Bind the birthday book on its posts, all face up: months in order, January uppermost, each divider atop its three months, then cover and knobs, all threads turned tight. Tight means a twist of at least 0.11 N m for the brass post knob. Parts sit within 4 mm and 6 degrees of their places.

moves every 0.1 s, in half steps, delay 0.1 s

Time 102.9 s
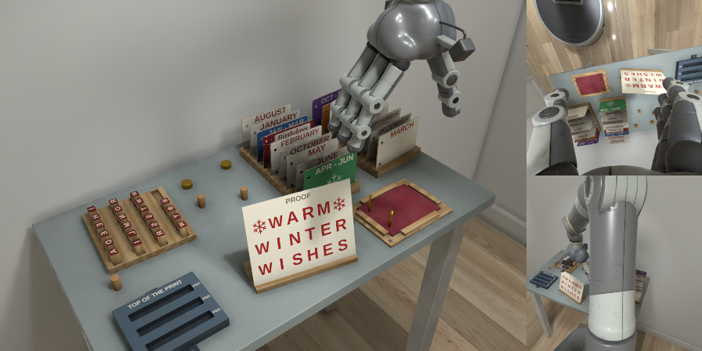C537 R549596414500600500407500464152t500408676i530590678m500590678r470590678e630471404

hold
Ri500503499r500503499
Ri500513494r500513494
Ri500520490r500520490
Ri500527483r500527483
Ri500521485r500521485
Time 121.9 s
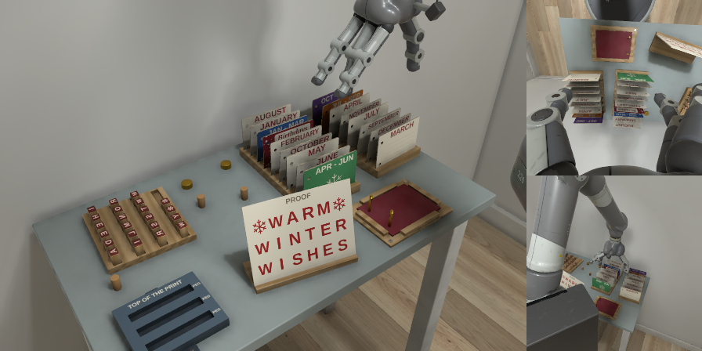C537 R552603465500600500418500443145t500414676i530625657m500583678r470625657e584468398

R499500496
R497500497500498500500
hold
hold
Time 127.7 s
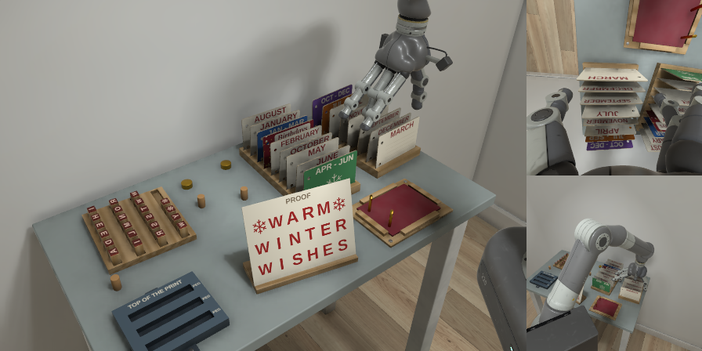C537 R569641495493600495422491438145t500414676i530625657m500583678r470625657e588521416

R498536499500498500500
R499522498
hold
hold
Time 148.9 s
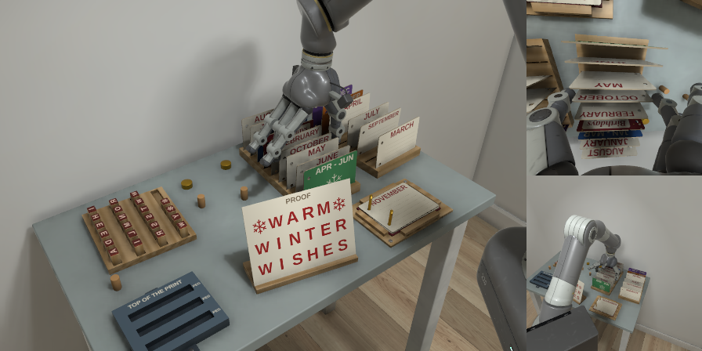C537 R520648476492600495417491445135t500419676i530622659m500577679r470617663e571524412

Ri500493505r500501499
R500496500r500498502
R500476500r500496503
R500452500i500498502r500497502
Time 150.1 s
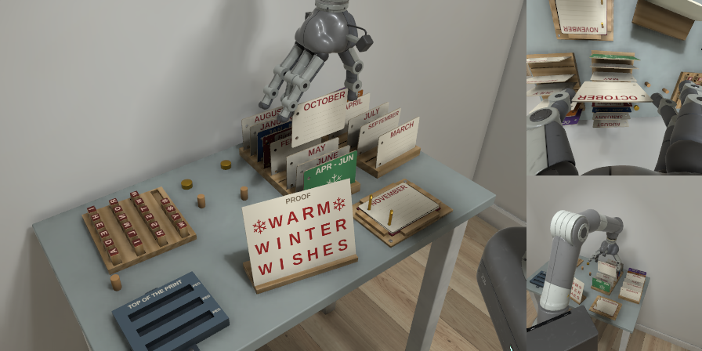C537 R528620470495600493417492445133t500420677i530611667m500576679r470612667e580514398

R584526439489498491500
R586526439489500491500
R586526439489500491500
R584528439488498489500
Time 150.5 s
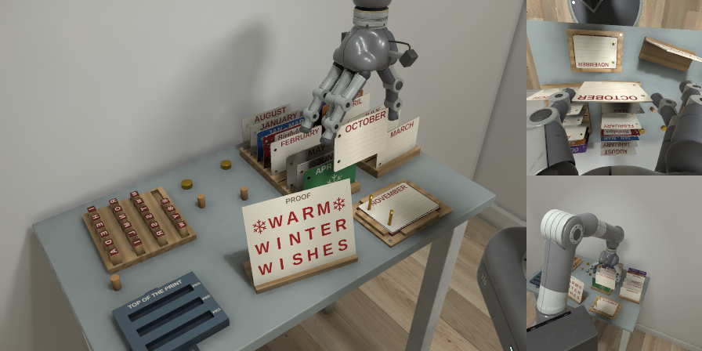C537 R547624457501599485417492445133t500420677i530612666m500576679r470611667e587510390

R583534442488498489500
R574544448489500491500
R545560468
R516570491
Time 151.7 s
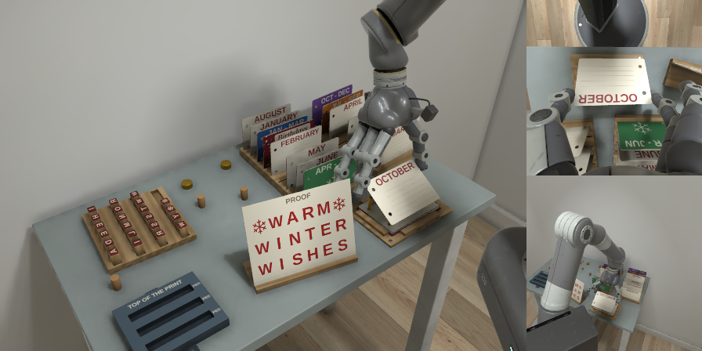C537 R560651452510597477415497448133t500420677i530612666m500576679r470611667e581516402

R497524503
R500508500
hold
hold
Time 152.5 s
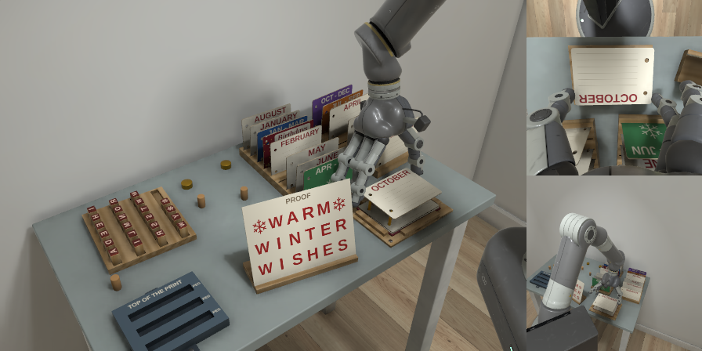C537 R560656456512597479415499448133t500420677i530612666m500576679r470611667e578518407

R498508501500500500500
R500514500
R500524500
R500530500t500501500i500500501
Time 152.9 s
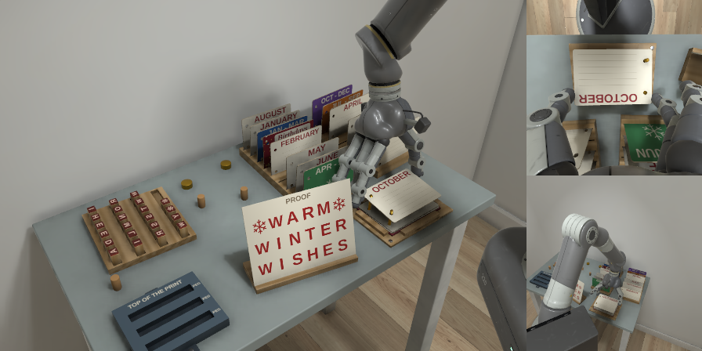C537 R561658456512597479415499448133t500420677i530612666m500576679r470611667e578519408

R500522500i500500501m500499500
Rt500499500i500499500m500501500
Rt500498500i500499500m500502500
Rt500496500m500503500
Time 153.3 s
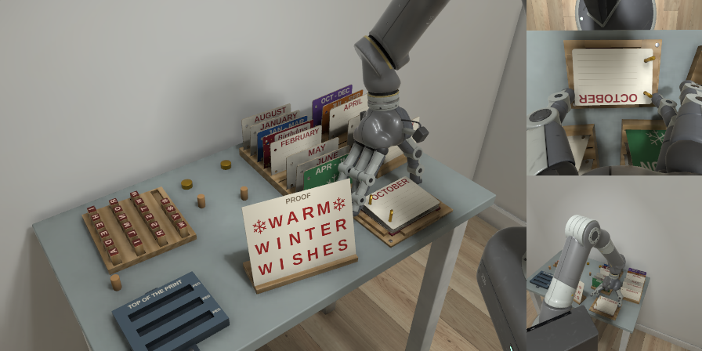C537 R561663456512597479415499448134t500419676i530612667m500577678r470611667e577521411

Rt500496500i500502499m500504500r500501499
Ri500507495m500504500r500507496
Ri500509493m500503500r500509494
Ri500509493r500509493
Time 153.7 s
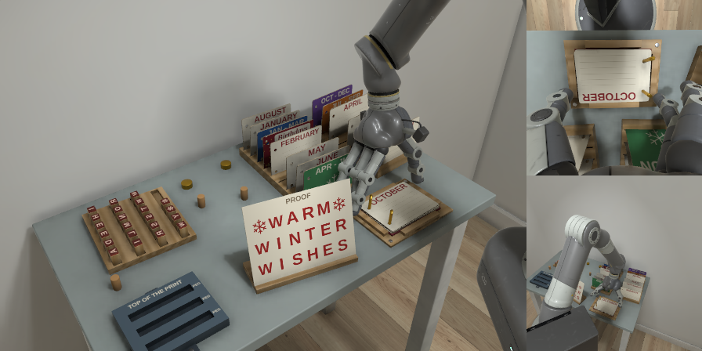C537 R561663456512597479415499448144t500415676i530614665m500582678r470613666e577521411

Ri500507495r500505495
Rr500508493
Ri500502498
Rr500505496
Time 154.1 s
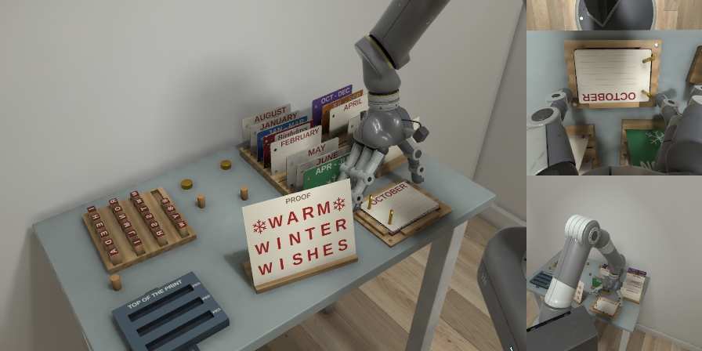C537 R561663456512597479415499448146t500414676i530624658m500583678r470619662e577521411

Ri500501499r500502498
Ri500503497
R500496500i500503497
R499478498503500503500i500504496
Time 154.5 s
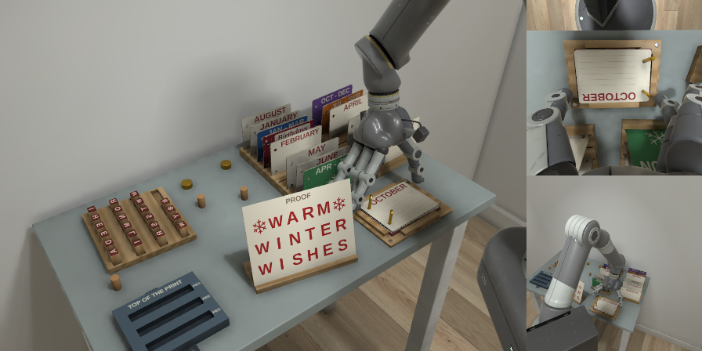C537 R561663456512597479415499448146t500414676i530622660m500583678r470624657e577521411

R499456498509500508500
R503428497514500512500
R502408501517498514500
R498402515517498516500
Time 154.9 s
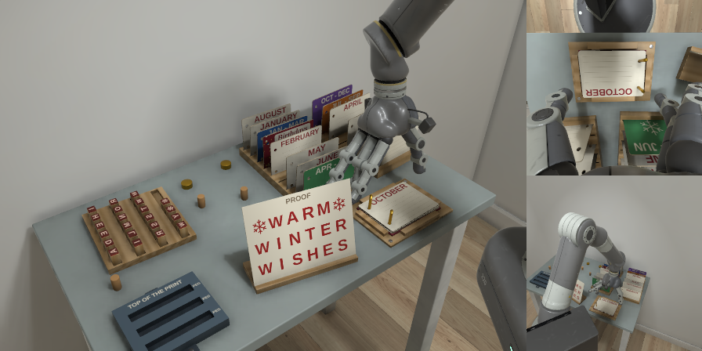C537 R561653456506599485415498448146t500414676i530621660m500583678r470625657e582515402

R492412536515498514500
R484438565509498510500
R477468589504496505500
R472490602501496502500
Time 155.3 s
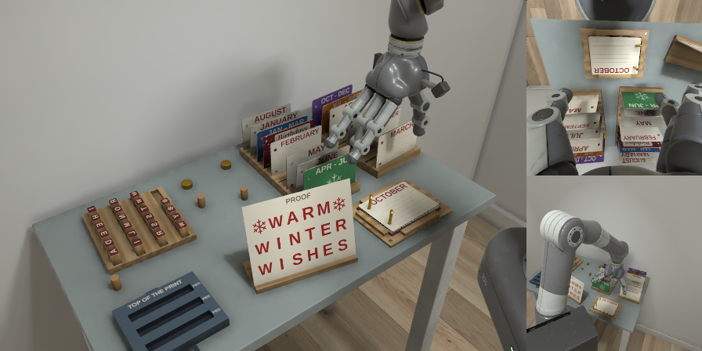C537 R559635464496600497416495446146t500414676i530621660m500583678r470625657e589509391

R473498604499496502500
R474500602499496502500
R472502602501496502500
R472502602502496501500
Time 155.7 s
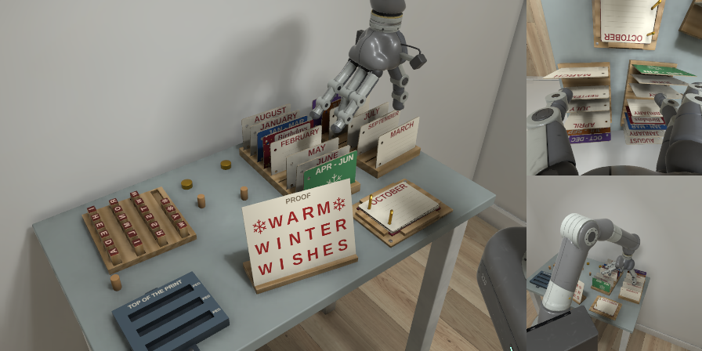C537 R553633487495600495418493443146t500414676i530621660m500583678r470625657e584517407

R472502602501496502500
R474502602501496502500
R474502602501496502500
R474502594502496501500
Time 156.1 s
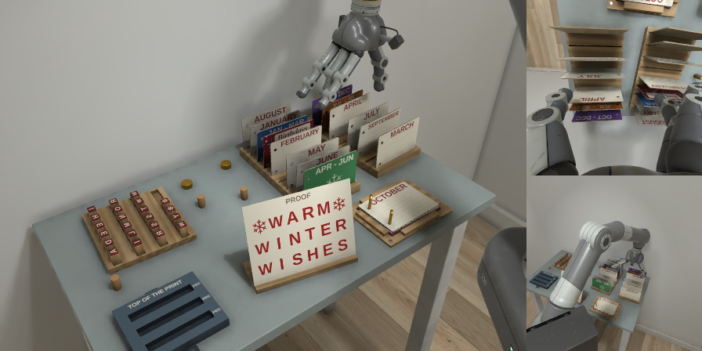C537 R547633509494600494420492441146t500414676i530621660m500583678r470625657e579531425

R476502587502496501500
R480512571
R482528551
R488528529
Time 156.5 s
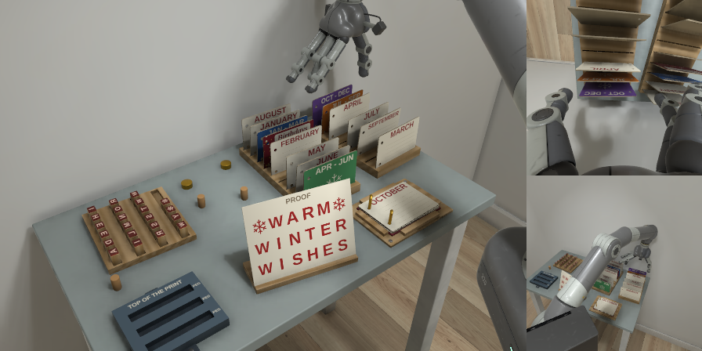C537 R542635528494600494422491438146t500414676i530621660m500583678r470625657e575549439

R493516512
R497506505
R499506502501500502500
hold
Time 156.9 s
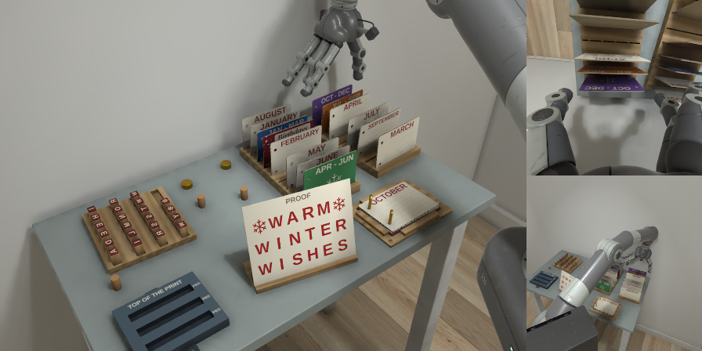C537 R540639532494600494422492438146t500414676i530621660m500583678r470625657e573555443

hold
hold
hold
R500502500
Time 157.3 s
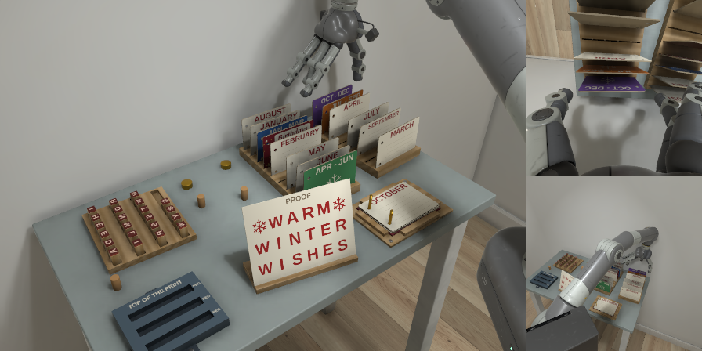C537 R540639532493600494422491438146t500414676i530621660m500583678r470625657e574555443

R499518498
R499534498
R499540498500498500500
R500536500
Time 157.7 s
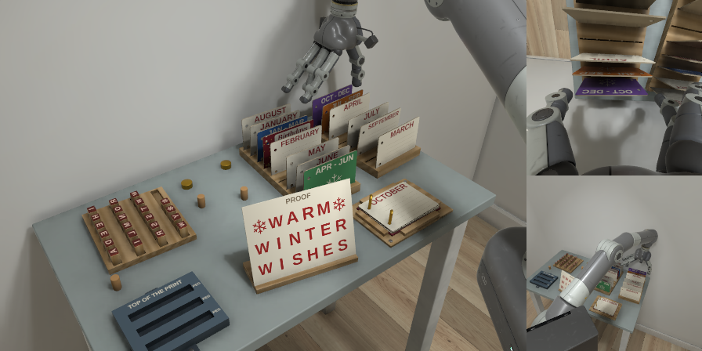C537 R540644532493600494422491438146t500414676i530621660m500583678r470625657e574556443

R501524498
hold
hold
Rt500504500i500504497m500496500
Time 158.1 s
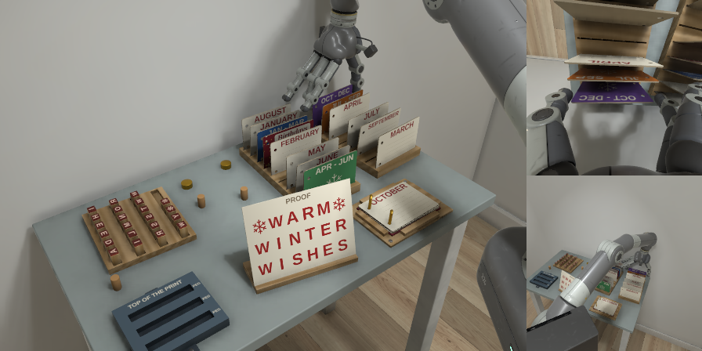C537 R540649532493600494422491438146t500414676i530621660m500583678r470625657e573557444

Rt500512500m500488500
hold
Rt500504500m500501500
Rt500498501i500497503m500498502r500496503
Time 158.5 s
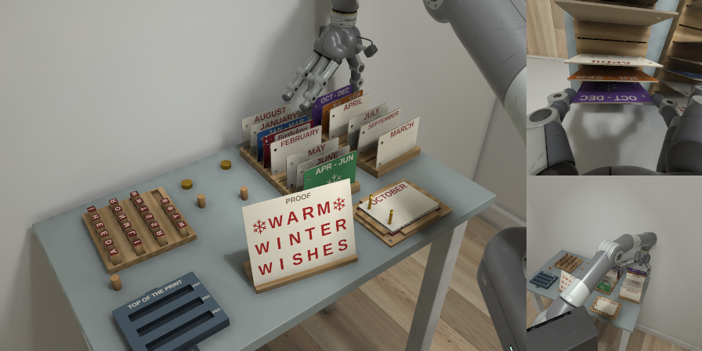C537 R540649532493600494422491438133t500422676i530624657m500578677r470625657e574557444

Rt500497501i500494505m500496502r500494505
Rt500501500i500494505m500493501r500493506
Rt500503500r500493505
Ri500495504m500496500r500493505
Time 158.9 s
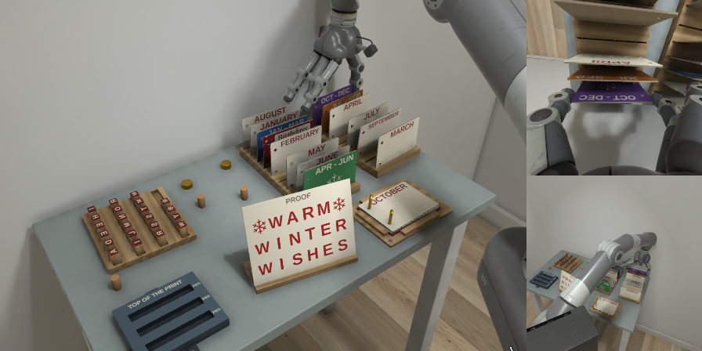C537 R540649532493600494422491438133t500419676i530619662m500576679r470618662e573557444

Ri500495504
Rr500497502
hold
R500488500
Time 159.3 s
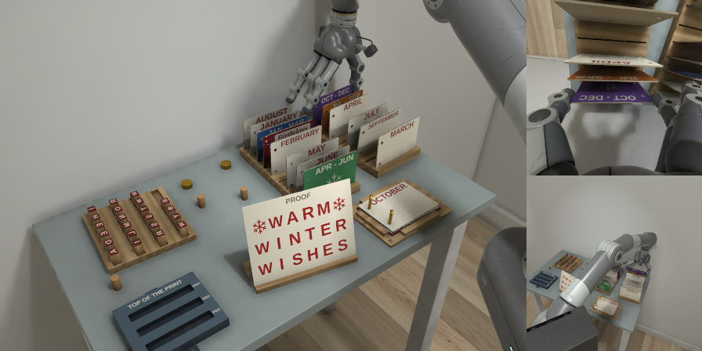C537 R540649532493600494422491438133t500420676i530614666m500576678r470612666e574557444

R500466500
R500440500
R500418500
R499406498
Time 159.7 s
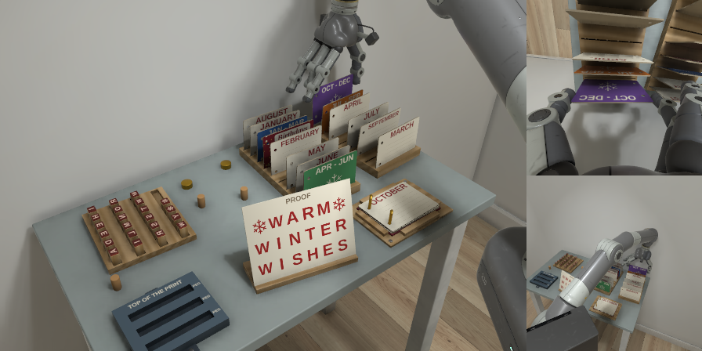C537 R540639532493600495422491438133t500420676i530614666m500576678r470612667e574555443

R501400496
R506416477499500498500
R517446447497502497500
R524472422494502495500
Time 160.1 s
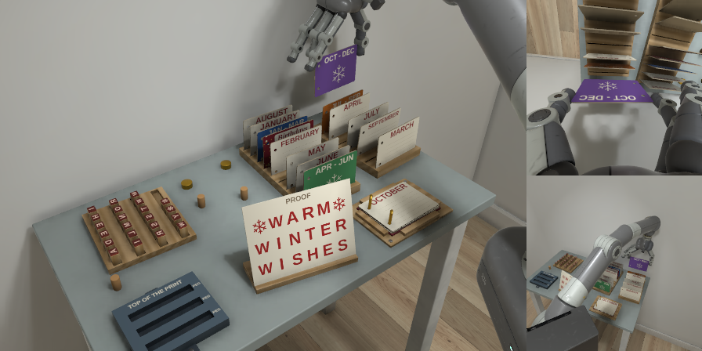C537 R541620529493600495422492438133t500420676i530614666m500576678r470612667e575549439

R529492408492502494500
R529506403492502494500
R529510401494502493500
R530508399494502493500
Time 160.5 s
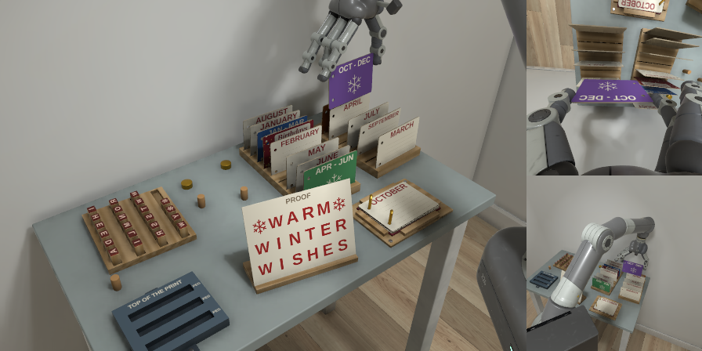C537 R547619509497600491421492440133t500420676i530614666m500576678r470612667e578531425

R531508401492502494500
R529508401492502494500
R529508401492502494500
R529508401492502494500
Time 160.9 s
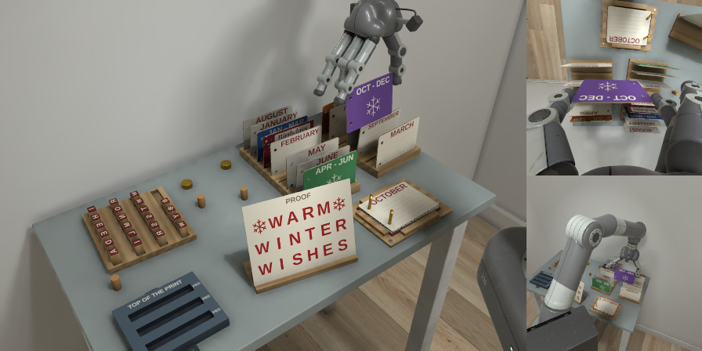C537 R554621487501599487420493441133t500420676i530614666m500576678r470612667e582519410

R529508403492502494500
R529508403492502494500
R529508401492502494500
R531510401492502494500
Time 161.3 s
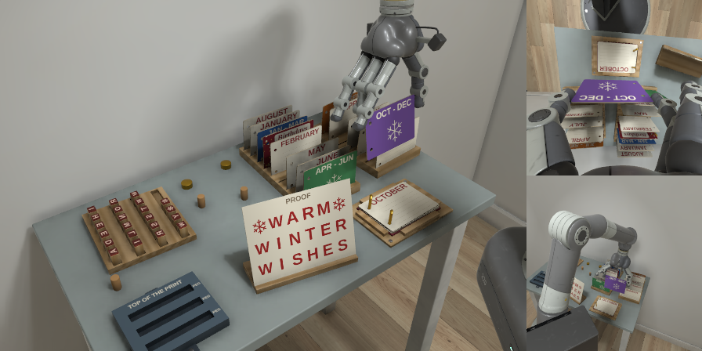C537 R560622465504598482418493443133t500420676i530614666m500576678r470612667e587511396

R529514403492502494500
R525530417492502494500
R518560442
R509578468497500497500
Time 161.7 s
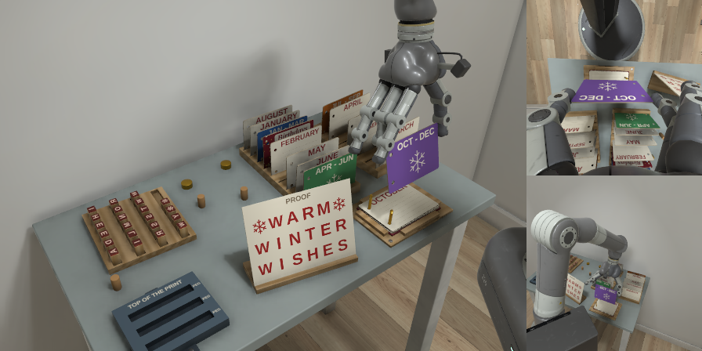C537 R566628445507597478417494444133t500420676i530614666m500576678r470612667e592507384

R501574489
R492558507
R484538524500502500500
R478526532502504499500
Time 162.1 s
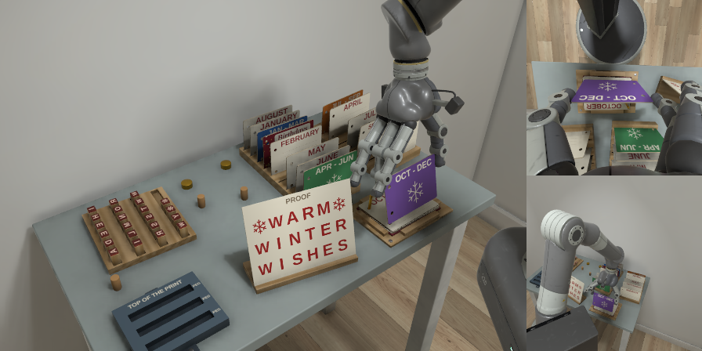C537 R566643444509597476417494444133t500420676i530614666m500576678r470612667e588510391

R477522534502504499500
R478526530501504498500
R480534525503504497500
R485540519505502496500
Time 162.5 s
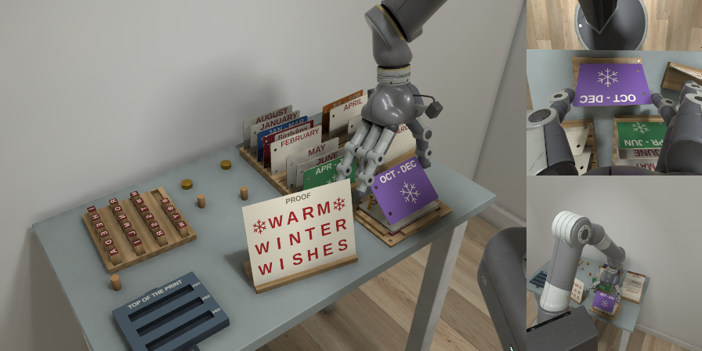C537 R561649451510597477415496447133t500420676i530614666m500576678r470612667e583514399

R489540514505502496500
R494532508503500497500
R499516502
hold
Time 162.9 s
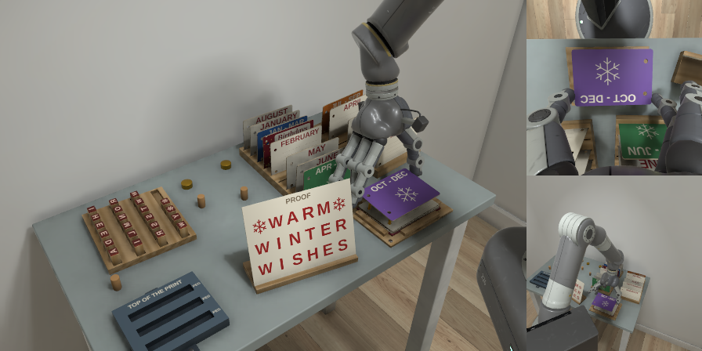C537 R559656454512597479415500448133t500420676i530614666m500576678r470612667e578518405

hold
hold
R507500508
R513502517498502501500
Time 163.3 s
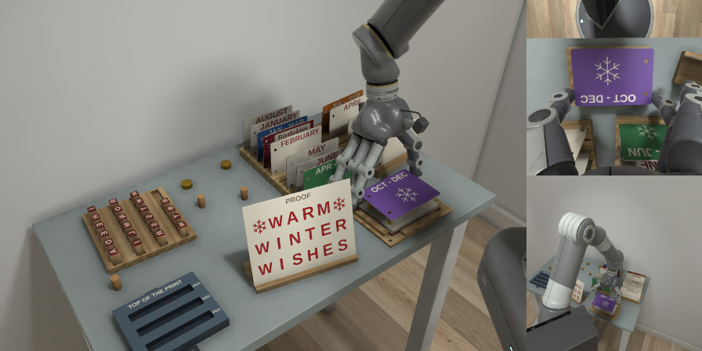C537 R559656454512597479415499448133t500420676i530614666m500576678r470612667e578518405

R510504514
R504504505501500502500
R499508498
R500514500
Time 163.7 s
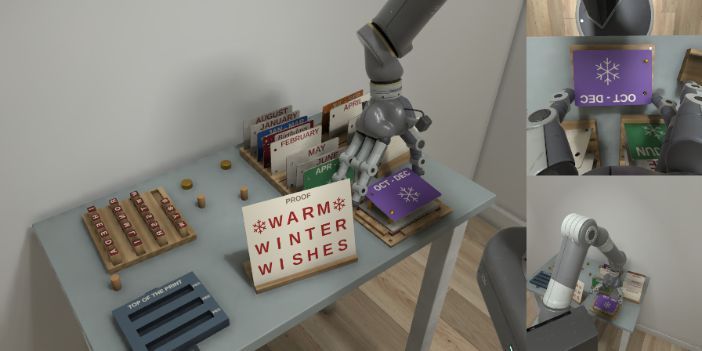C537 R561657456511597479414498448133t500420676i530614666m500576678r470612667e578519407

R500524500
R500530500t500502501m500497501
R500520500t500501500m500499500
R500508500t500499500m500501500
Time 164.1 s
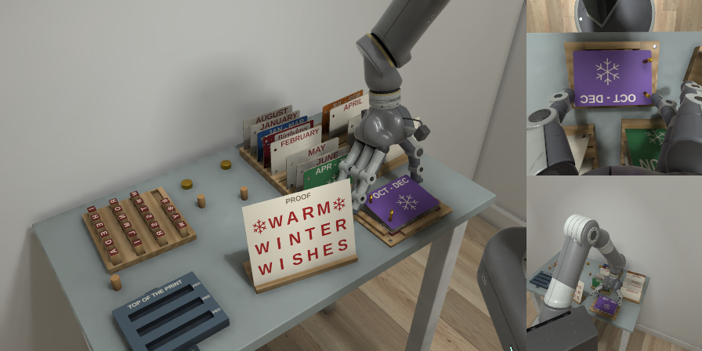C537 R561663456511597478414498448134t500419676i530614666m500576678r470612667e577521410

R500500500t500498500m500502500
Rt500496500m500503500
Rt500495500m500504500
Rt500497500i500505496m500505500r500506496
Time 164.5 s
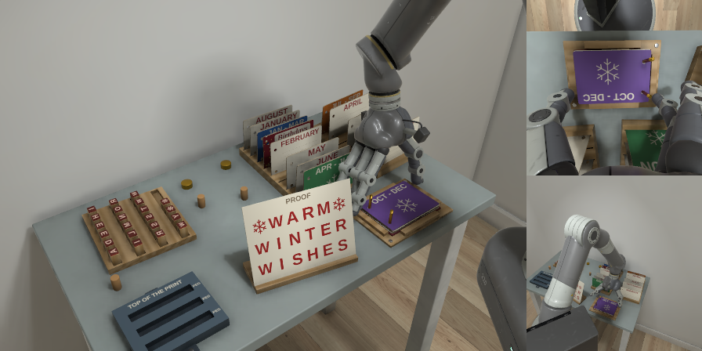C537 R561663456511597479414498448140t500416676i530614666m500579678r470612667e576521410

Ri500508494r500509493
Ri500508493r500510493
Ri500506495r500507494
Ri500504496r500504497
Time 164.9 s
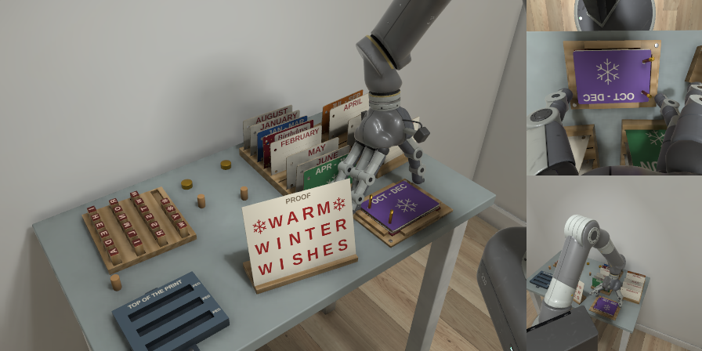C537 R561663456511597479414498448146t500414676i530621660m500584678r470622659e576521410

Rr500502498
hold
Ri500501499
Rr500504496
